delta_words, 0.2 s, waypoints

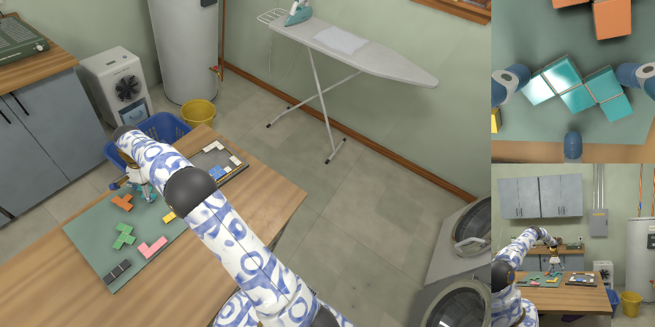R -263 778 463, 1 100 -1, -35 1 94, 79, tips 0 -47 146, 41 23 147, -41 23 147. Base. Camera 805, 8 79 61, 100 -9 0

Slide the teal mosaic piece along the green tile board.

R right 3 up 2 away 2 tipaway 0 close 1t500500500i499500499m500500500
